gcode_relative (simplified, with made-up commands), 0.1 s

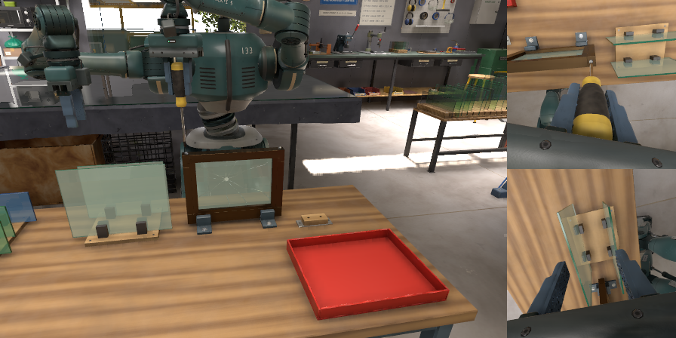R 373 -386 1072, 0 0 -100, -100 1 0, 57. L 390 -142 1136, 2 0 -100, -31 -95 -1, 29. Base. Camera 1179 -109 1279, -90 16 -41, 18 98 1

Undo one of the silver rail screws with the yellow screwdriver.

T2 G91 G1 X-0.1 Y0.3 Z-2.5 A-0.1 B0.1 C0.2 S1.2
